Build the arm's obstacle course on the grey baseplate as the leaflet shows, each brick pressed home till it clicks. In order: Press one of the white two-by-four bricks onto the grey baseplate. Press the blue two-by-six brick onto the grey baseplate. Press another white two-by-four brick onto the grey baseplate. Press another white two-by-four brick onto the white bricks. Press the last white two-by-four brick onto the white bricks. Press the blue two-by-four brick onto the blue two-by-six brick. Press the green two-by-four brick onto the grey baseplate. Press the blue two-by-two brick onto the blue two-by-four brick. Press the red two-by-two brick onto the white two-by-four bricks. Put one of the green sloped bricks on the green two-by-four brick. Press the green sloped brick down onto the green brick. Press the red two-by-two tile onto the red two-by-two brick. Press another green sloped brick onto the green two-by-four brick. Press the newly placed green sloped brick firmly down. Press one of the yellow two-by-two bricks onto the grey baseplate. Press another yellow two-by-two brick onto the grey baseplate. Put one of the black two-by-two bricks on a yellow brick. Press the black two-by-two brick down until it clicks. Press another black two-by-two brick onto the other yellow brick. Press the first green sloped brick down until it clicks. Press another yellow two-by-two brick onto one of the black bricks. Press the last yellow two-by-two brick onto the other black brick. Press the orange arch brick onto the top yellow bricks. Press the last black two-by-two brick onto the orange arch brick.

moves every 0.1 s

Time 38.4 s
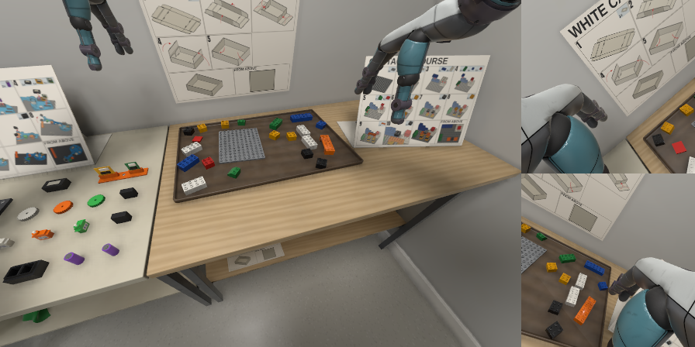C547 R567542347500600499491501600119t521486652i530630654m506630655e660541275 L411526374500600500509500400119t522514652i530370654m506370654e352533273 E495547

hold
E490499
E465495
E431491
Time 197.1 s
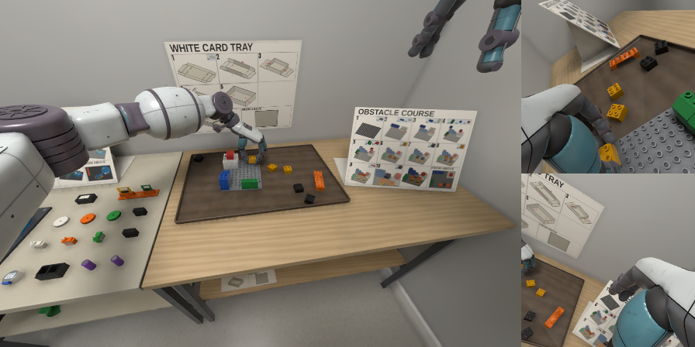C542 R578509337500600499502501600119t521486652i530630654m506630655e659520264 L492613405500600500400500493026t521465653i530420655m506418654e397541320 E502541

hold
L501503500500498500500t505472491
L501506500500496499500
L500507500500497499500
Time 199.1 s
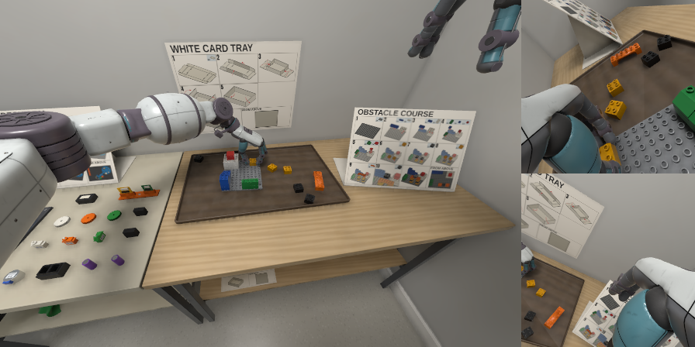C542 R578509337500600499502501600119t521486652i530630654m506630655e659521265 L493617406501600501401501489025t522465653i531420655m506419654e397544320 E502541

Lt502472491
L499508501
L499503501e500498500
hold
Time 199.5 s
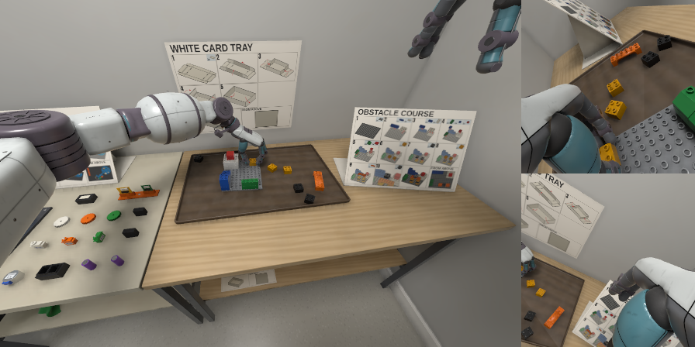C542 R578509337500600499502501600119t521486652i530630654m506630655e659521265 L493617405501600500401501489026t521466653i530420655m506419654e397544320 E502541

hold
hold
L500501500t502479494i499515496m500506498
L500500500t501493499i500505499m500502500
Lt500501500i501500500m500499500
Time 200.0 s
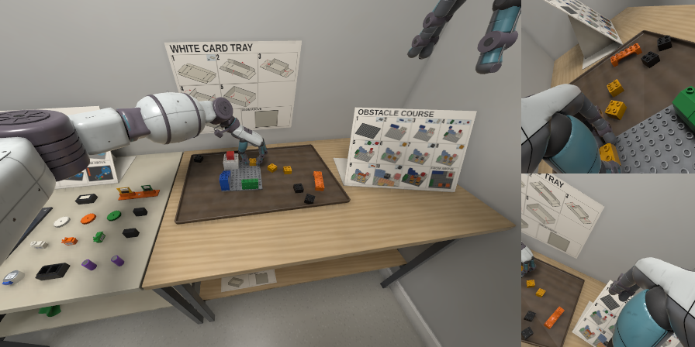C542 R578509337500600499502501600119t521486652i530630654m506630655e660521264 L493617405501600500401501489027t521466653i530420655m505418654e396543320 E502541

Li500500499
Li500499500
Lt500500499m500499500
L499499501t500502500i500497500m500497500
L500497501t500506500i500492499m500492500
L500492500i499491499
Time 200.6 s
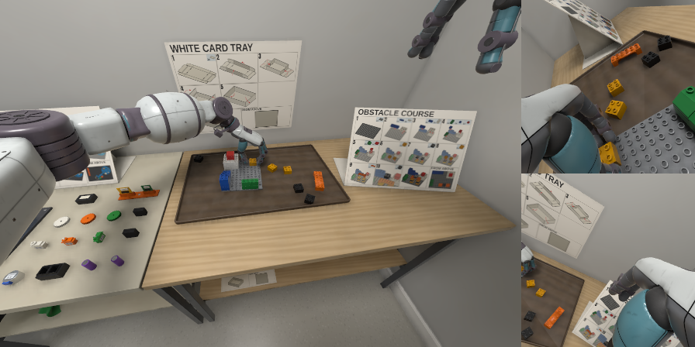C542 R578509337500600499502501600119t521486652i530630654m506630655e660521264 L493616405501600500401501489035t521470653i531415655m505413654e396543320 E502541

L500487500i499495500m500497500
L500485500i499500500
L500486500
L500492500t501500500i500501500
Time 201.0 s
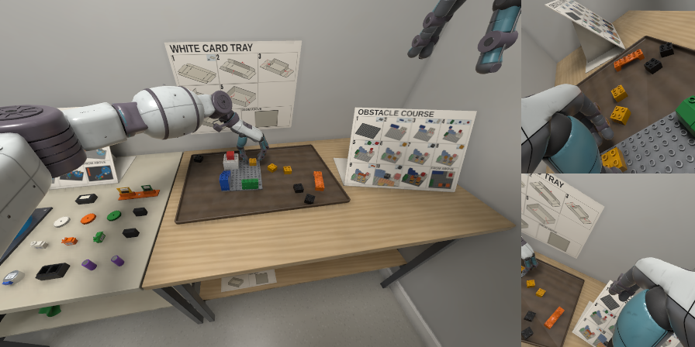C542 R578509337500600499502501600119t521486652i530630654m506630655e660521264 L493611405501600500401501489043t521474653i530410654m505410654e396541319 E502541

L500497500
hold
hold
L502494499500498500500t500504500i500496500m500496500e499492500
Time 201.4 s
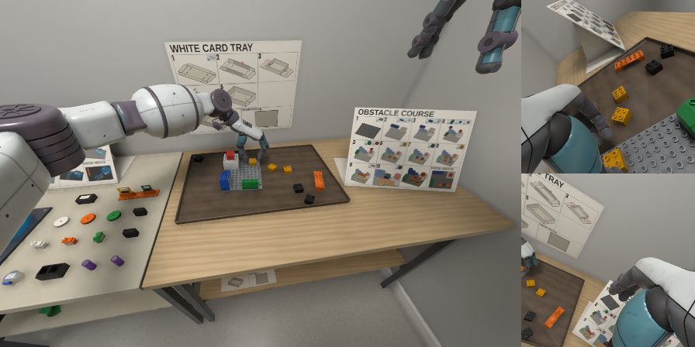C542 R578509337500600499502501600119t521486652i530630654m506630655e660521264 L493610405501600500401501489043t521474653i530411654m505410654e396541319 E502541

L505488498500496500500t500505500i500495500m500495500
L512487496500490500500
L518492494500483500500
L524495492500478500500e500472499
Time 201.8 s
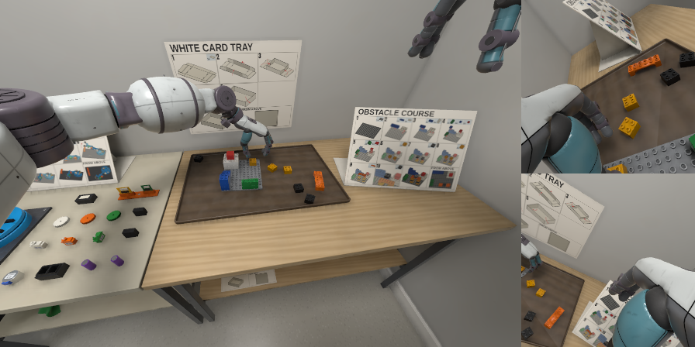C542 R578509337500600499502501600119t521486652i530630654m506630655e659520264 L497605404501600500403501474052t521478653i530406654m505406654e395534319 E502541

L527498491500476501500
L529500490500475501500
L529503490500476500500e520455502
L525507491501478500500e527454503
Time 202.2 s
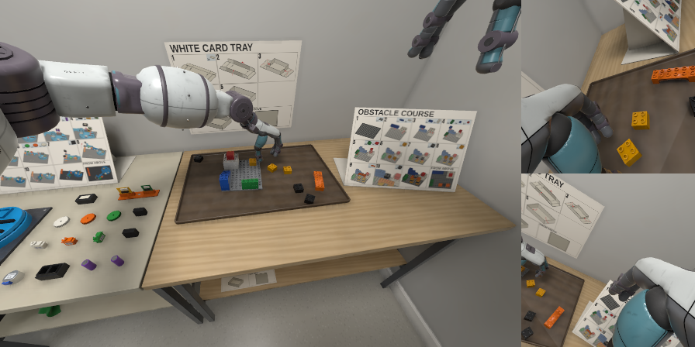C542 R578509337500600499502501600119t521486652i530630654m506630655e660521264 L509606400500600499419500442052t521478653i530406654m505405654e400518320 E502541

L520511493501482500500e528466504
L512516495500489500500e521483504
L506516498500495500500e511496503
L502510500501498500500
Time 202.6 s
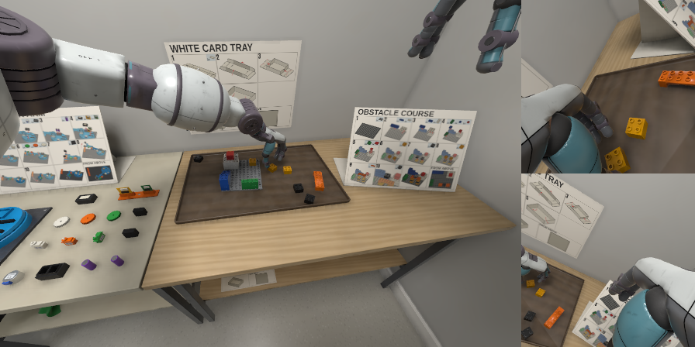C542 R578509337500600499502501600119t521486652i530630654m506630655e659521264 L515611398500600499431500428052t521478653i530406654m505405654e409509321 E502541

hold
hold
hold
L499506500t500497500i500501500m500501500
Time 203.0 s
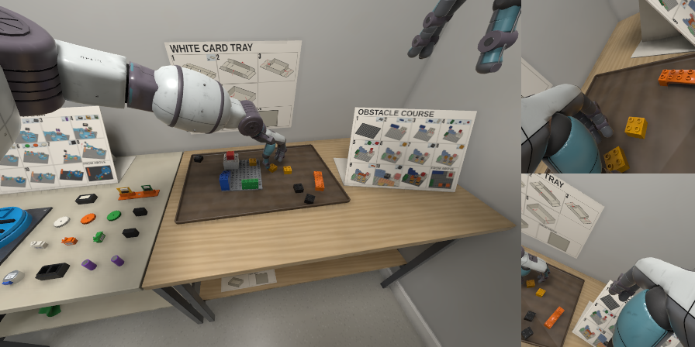C542 R578509337500600499502501600119t521486652i530630654m506630655e659521265 L515612398500600500431500428052t521478653i530406654m505405654e409510322 E502541

L499513500t500494500i500505500m500505500
L499515500
L500511500t500496500i500505500m500505500
L500507500t500497500i500505500m500504500
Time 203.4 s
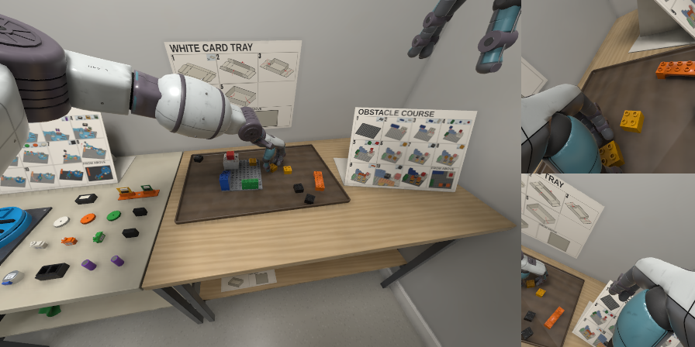C542 R578509337500600499502501600119t521486652i530630654m506630655e660521264 L515617398500600500431500428041t522472653i530412654m505411654e410512322 E502541

L500503500t500497500i500505500m500504500
Lt500497500i500505500m500504500
Lt500496500i500505500m500504500
Lt500496500i500505500m500504500
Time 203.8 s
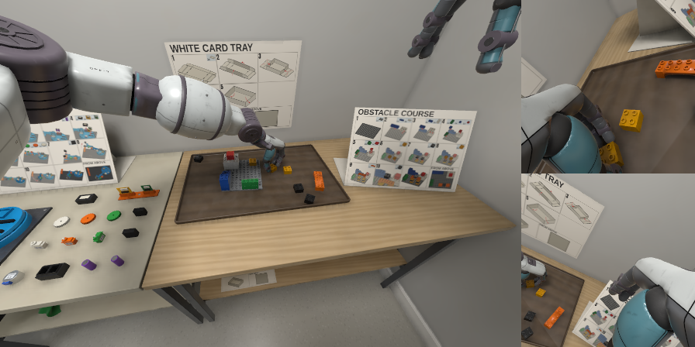C542 R578509337500600499502501600119t521486652i530630654m506630655e660521264 L515618398500600500431500428031t522469653i530418655m505416654e410513322 E502541

Lt500496500i500505500m500504500
Lt500501500i501500500m500505500
L500499500t500495499i500503499m500501500
L499491500500501500500t501484496i500509497m501503498
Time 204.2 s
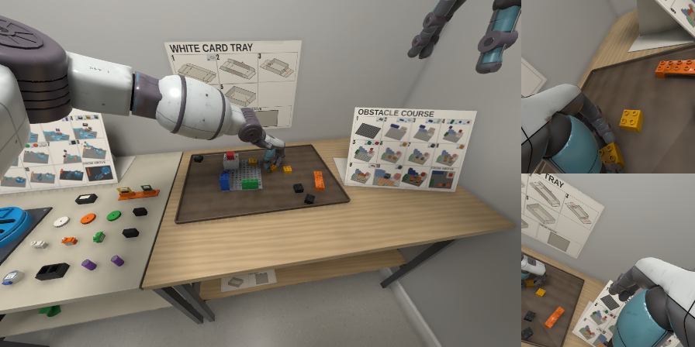C542 R578509337500600499502501600119t521486652i530630654m506630655e659521264 L515617398500600500431500428029t522468653i530420654m505418655e410513322 E502541

L497482499500503500500t502474492i499515495m501505497e494492496
L490478496500510500500t502474492i499517495m500508497
L483481493499517500500t502474492
L477487492499523500500m500509497e461537491
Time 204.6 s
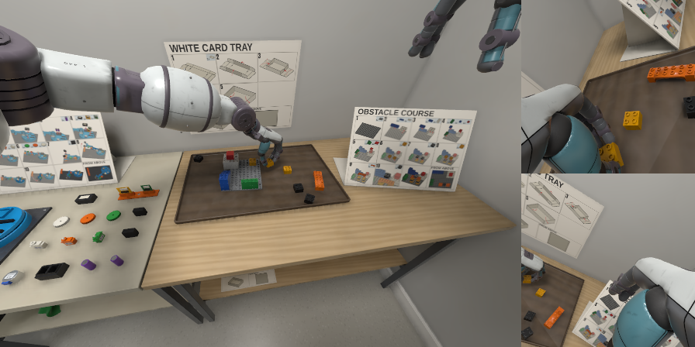C542 R578509337500600499502501600119t521486652i530630654m506630655e659520265 L510608396500600500419500441026t521466653i529420654m505418654e402513320 E502541

L473495491499526500500i500518494e462546490
L471501491499526500500m501508497
L473501491499526499500
L477504491499524499500
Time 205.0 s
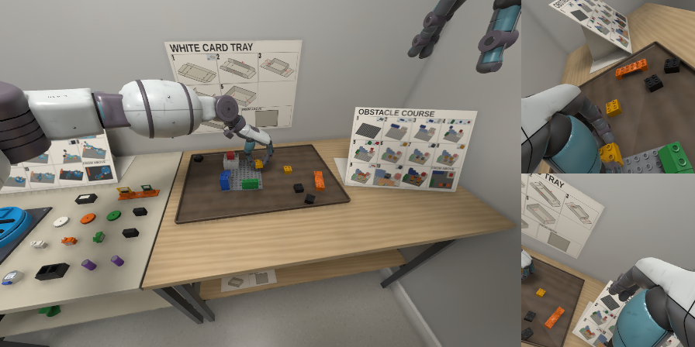C542 R578509337500600499502501600119t521486652i530630654m506630655e660521264 L498608392500600501403500476026t521466653i530420654m506419654e389530316 E502541

L481507493499519500500
L487511496499512501500e498512499
L493513498499507500500e500508500
L498510499
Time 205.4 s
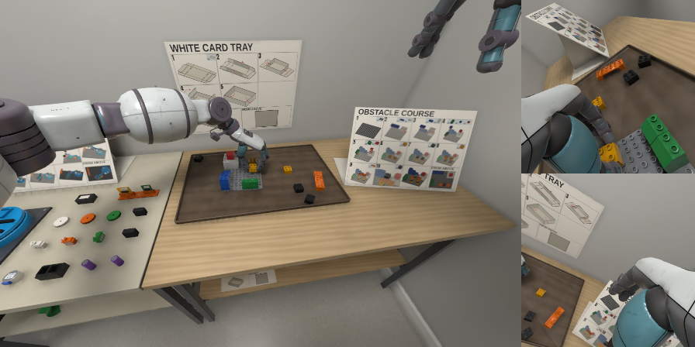C542 R578509337500600499502501600119t521486652i530630654m506630655e659520264 L493612390501600500400501492026t521466653i530420654m506419654e387536315 E502541

hold
hold
L500500500500500501500
L500500500
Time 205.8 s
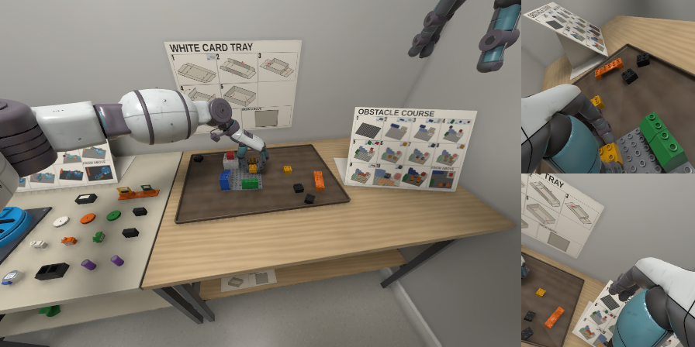C542 R578509337500600499502501600119t521486652i530630654m506630655e659520265 L493613390500600500400500492026t521466653i530420654m506419654e388537315 E502541

hold
L500503500499498499500
L501505501499496498500
L501507501
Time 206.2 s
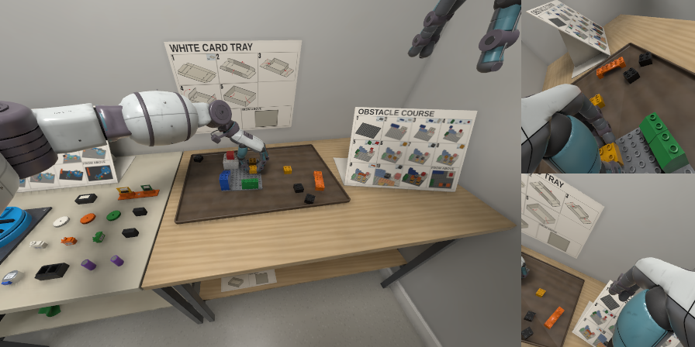C542 R578509337500600499502501600119t521486652i530630654m506630655e659520264 L494614390501600499401501488026t521466653i530420654m506419654e387538315 E502541

L500505500t504475492
L500504501
hold
L499502501
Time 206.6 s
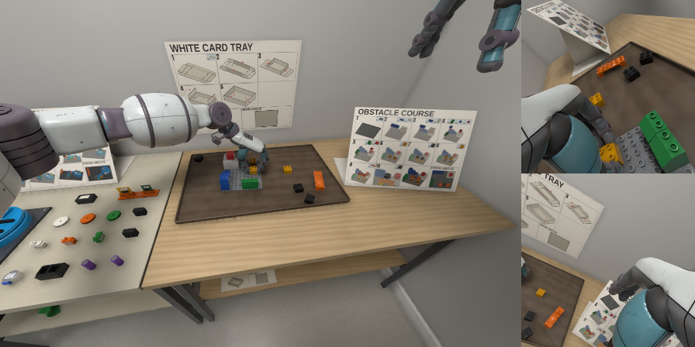C542 R578509337500600499502501600119t521486652i530630654m506630655e659520265 L494615390502600499401501488026t522466653i530420654m506419654e387539315 E502541

L498502500
L498502499
L499502498
L501502498
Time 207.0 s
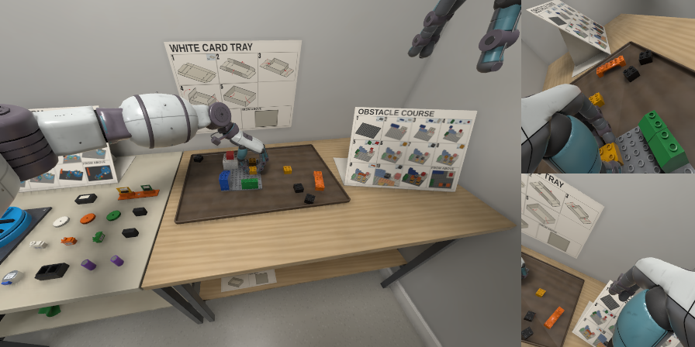C542 R578509337500600499502501600119t521486652i530630654m506630655e659520264 L494615390502600499401502488026t522466653i530420654m506419654e387539315 E502541

L502502498
L502502499
L502503501
L500506501
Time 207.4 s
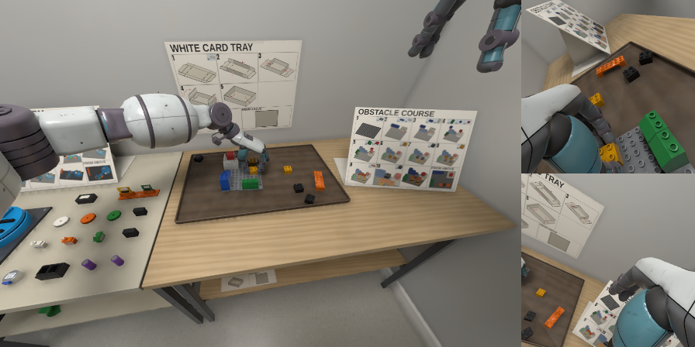C542 R578509337500600499502501600119t521486652i530630654m506630655e659520265 L494615390502600499401501488026t522466653i530420654m506419654e387539315 E502541

L499510500
L499513500
L499513500
L499513500
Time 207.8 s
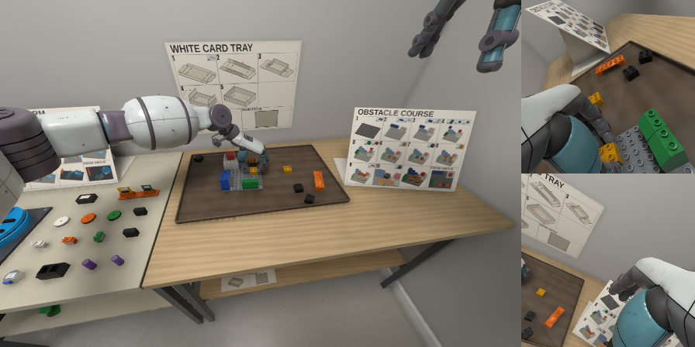C542 R578509337500600499502501600119t521486652i530630654m506630655e659521265 L494617391502600500401502488026t522466652i530421654m506419653e387540315 E502541

L499512500t502474493i500517495
L499508500e499499499
L499503500e500497500
L499503500e500499500
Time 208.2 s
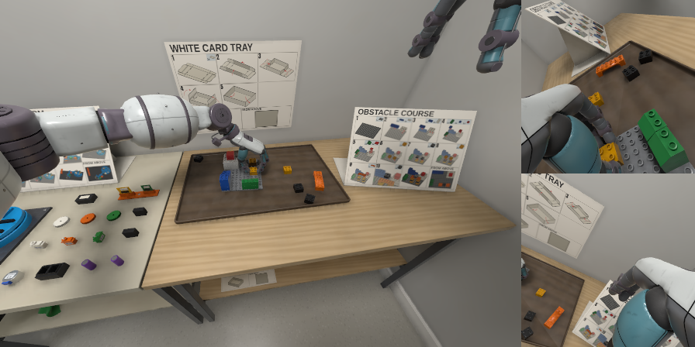C542 R578509337500600499502501600119t521486652i530630654m506630655e659521265 L494616390502600499401502488026t522466653i530420654m506419654e387539315 E502541

L500503500
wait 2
L500502500t501481495i499513496m500506498
L499500500t500493499i500505499m500502500
Lt500501500i500499500m500499500
hold
Li500499500
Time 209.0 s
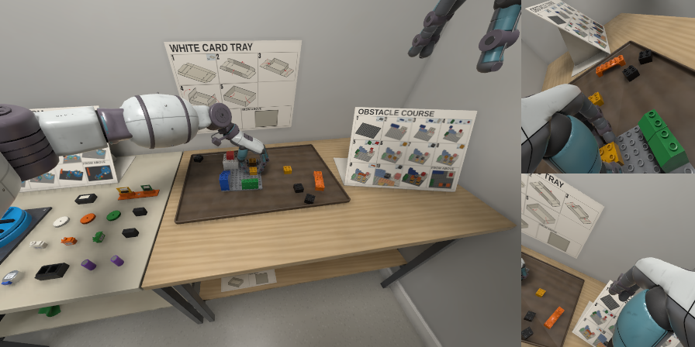C542 R578509337500600499502501600119t521486652i530630654m506630655e659520264 L494616390501600499401501488030t522468653i530418655m506417654e387539315 E502541

Lt500501500m500499500
L500499500t500503500i500498500m500497500
L501496500t500507500i500492500m500492500
L503489499t500509500i500488500m500490500
L507482496
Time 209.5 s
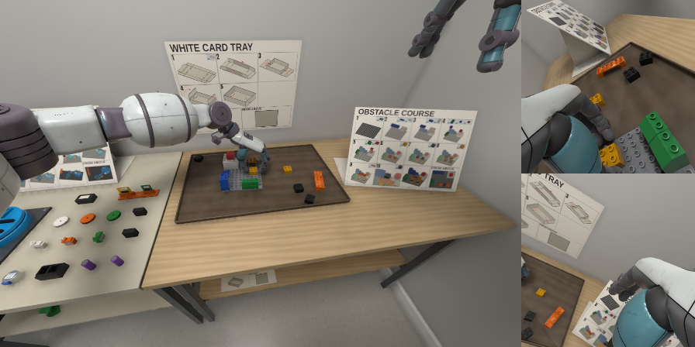C542 R578509337500600499502501600119t521486652i530630654m506630655e659520264 L494614390502600499401501488044t522474653i530410655m506409654e387538315 E502541

L521479489500499500500t500504500e506483503
L537481480e513480507
L549488474500499501500e521482511
L554496471i499500500e525484512
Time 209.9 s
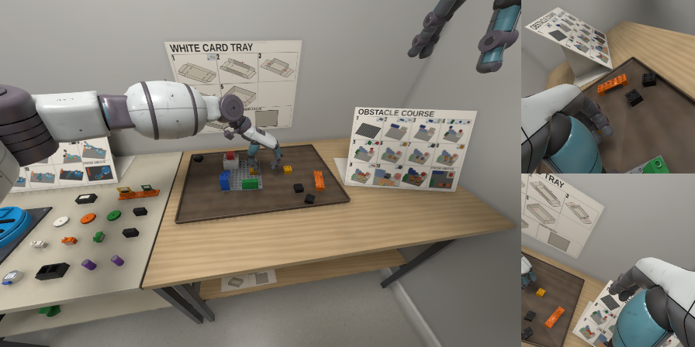C542 R578509337500600499502501600119t521486652i530630654m506630655e660521265 L505607384501600499401501487052t522478653i530405655m506406654e392531317 E502541

L556498471501499500500
L554502471501498500500
L549505473e532488512
L541508478500499500500
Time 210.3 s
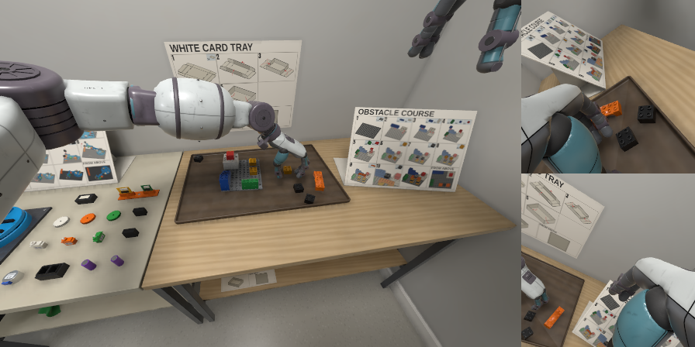C542 R578509337500600499502501600119t521486652i530630654m506630655e659521264 L531608371500600500401500485052t522478653i529405655m506406654e405525323 E502541

L527512486
L513514493
L504509497
L501503499
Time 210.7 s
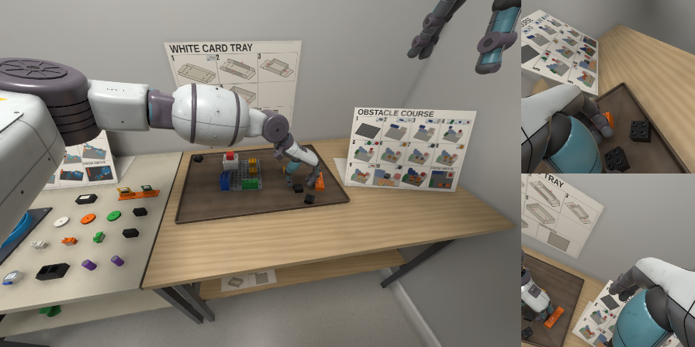C542 R578510337500600499502501600119t521486652i530630654m506630655e659521264 L538612367500600500401500484052t522478653i529405655m506406654e411526325 E502541

hold
hold
L500506500t500498500i500503500m500501500
L499513500t500495500i500506500m500505500
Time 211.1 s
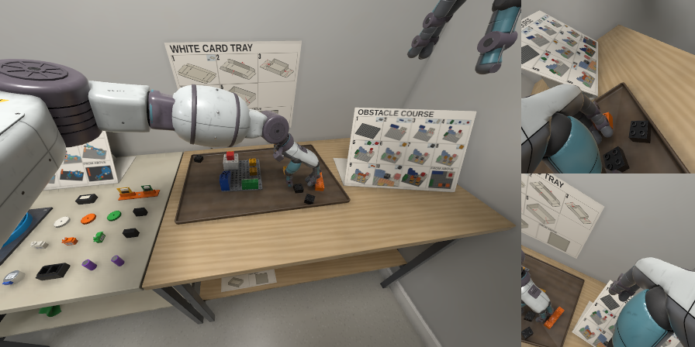C542 R578509337500600499502501600119t521486652i530630654m506630655e659521264 L539613367500600500401500484051t522478653i529406655m506406654e411527325 E502541

L499515500i500506500e502503501
L500511500t500496500i500506500m500504500e503500501
L500506500t500496500i500506500m500504500e502503501
L500503500i500506500m500504500
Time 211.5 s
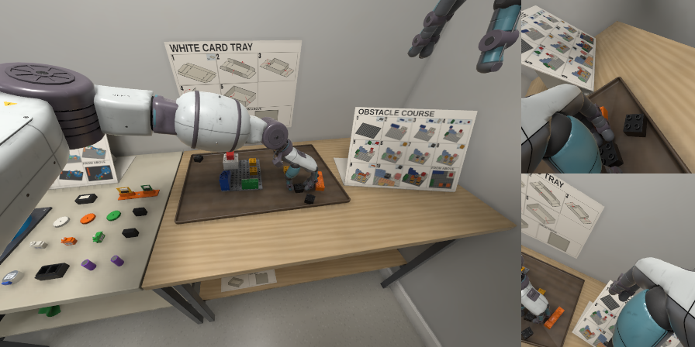C542 R578509337500600499502501600119t521486652i530630654m506630655e659520264 L538618366500600500401500484039t522472653i529414655m506412654e412528325 E502541

Lt499496500i500506500m500504500
Lt499496500i500506500m500504500
Lt500496500i500506500m500504500
Lt500501500i500501500m500504501
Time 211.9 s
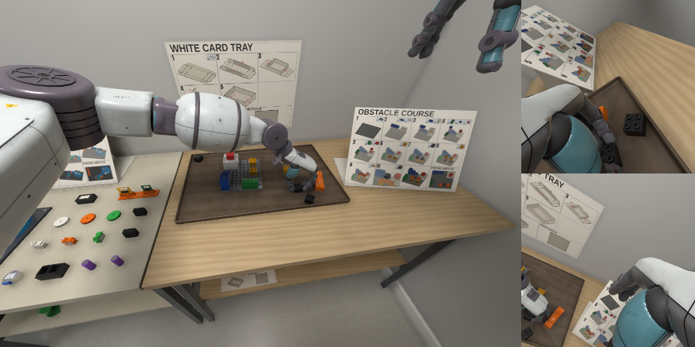C542 R578509337500600499502501600119t521486652i530630654m506630655e659521264 L538618366500600500401500484030t521469653i529420655m506417654e412528325 E502541

Lt500501500m500504500
L500499500m500505500
L499492500t501492498i500507498m500501499
L498483501t502481495i500513496m500503498
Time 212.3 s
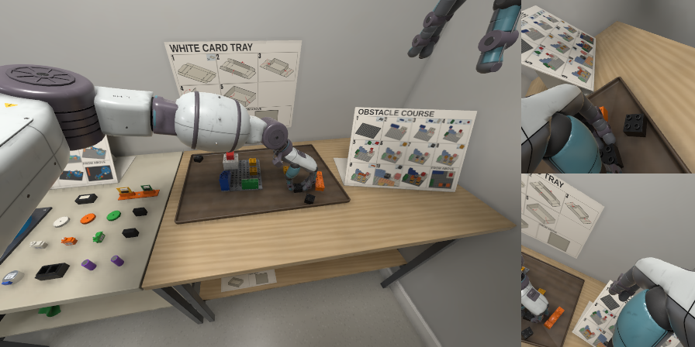C542 R578509337500600499502501600119t521486652i530630654m506630655e659521264 L538617366500600500401500484029t521470653i529421655m506420655e411528325 E502541

L491472505t502472492i500518494m500506497
L481467509500501501500t502472492i500519494m500508497e484487493
L467470517500502500500e475493490
L457480523500502500500e471503489
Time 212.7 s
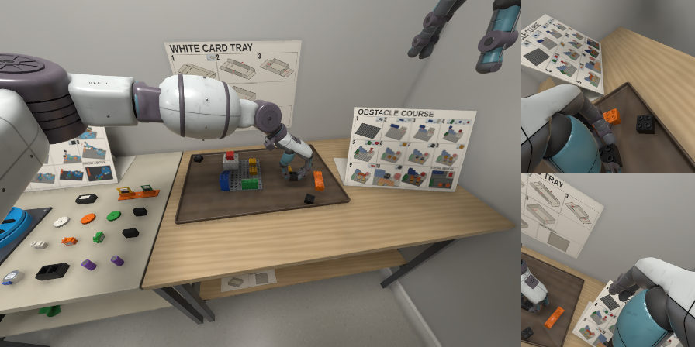C542 R578509337500600499502501600119t521486652i530630654m506630655e659521265 L530604371500600501401500486026t521467653i530422655m506420654e404523322 E502541

L450491527499502500500e471510489
L449497528499502500500t503473492e472511488
L449500527500502500500e475514489
L451503525500502501500e479513490
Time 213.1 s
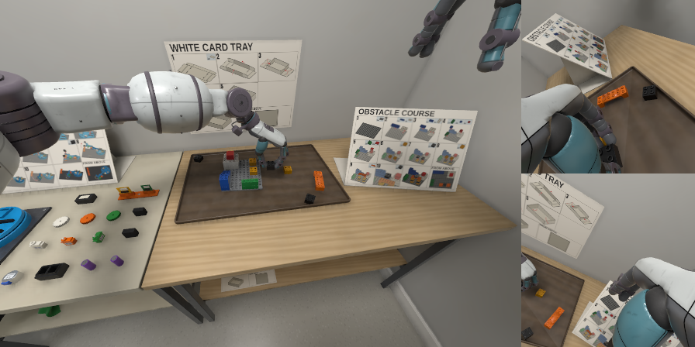C542 R578509337500600499502501600119t521486652i530630654m506630655e660520264 L509602382501600500401501489026t521468653i530422655m506420654e392528317 E502541

L457507522500502501500e484512492
L466511518e491511496
L479514512500501501500e496508498
L491514506
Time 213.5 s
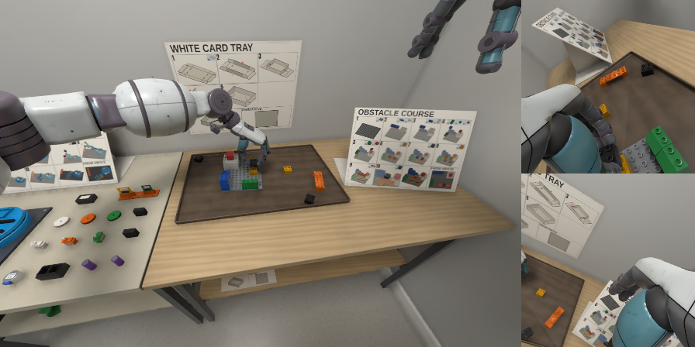C542 R578509337500600499502501600119t521486652i530630654m506630655e660521264 L494606390500600500400500491026t521468653i530422655m506420654e387534315 E502541

L498510501
hold
hold
hold
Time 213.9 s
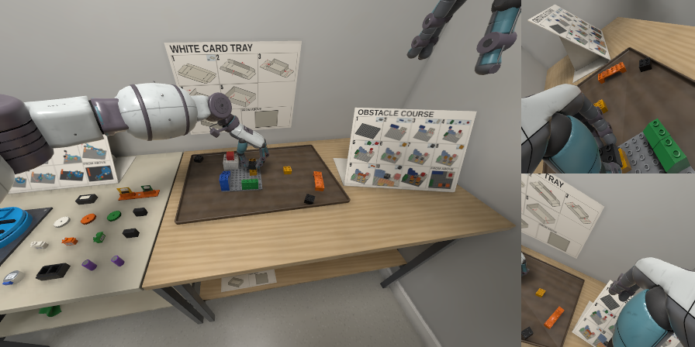C542 R578510337500600499502501600119t521486652i530630654m506630655e660521264 L494609390500600500400500491026t521468653i530422655m506420654e387535315 E502541

L501502500500496499500
L501504500499493498500
L501506500499495498500
L500505500
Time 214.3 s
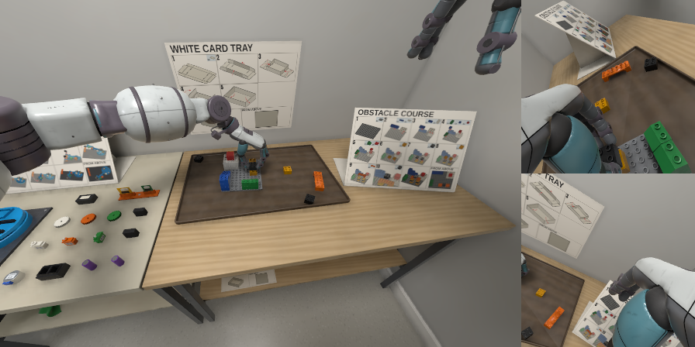C542 R578510337500600499502501600119t521486652i530630654m506630655e660521264 L494610390502600499401501485026t521468653i530422655m506420654e386536314 E502541

L500504501
L500502502
L499501501
L498501499
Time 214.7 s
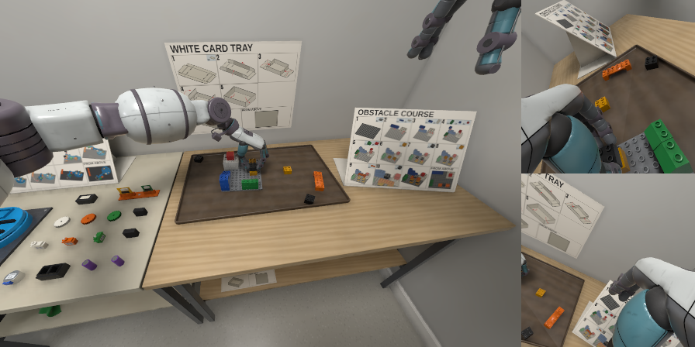C542 R578510337500600499502501600119t521486652i530630654m506630655e660521264 L494611390502600499401502485026t521468653i530422655m506420654e386536314 E502541

L498500498
L500500497t504473492i499519493
L501501498
L502501499
